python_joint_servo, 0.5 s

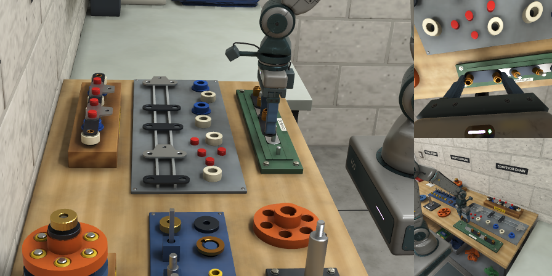R joints 23 5 10 136 -1 39 -10, 374 -73 80, 0 0 -100, -4 -100 0, 81. Torso joints 516. Base. Camera 643 1259 698, -9 -89 -44, -100 8 5
arm.servo_j([0.398, 0.095, 0.176, 2.372, -0.025, 0.673, -0.167])
arm.gripper.move(0.081)
torso.move(0.516)
base.move(0.000, 0.000, 0.000)

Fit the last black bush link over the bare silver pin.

arm.servo_j([0.405, 0.085, 0.173, 2.382, -0.022, 0.675, -0.209])
arm.gripper.move(0.071)
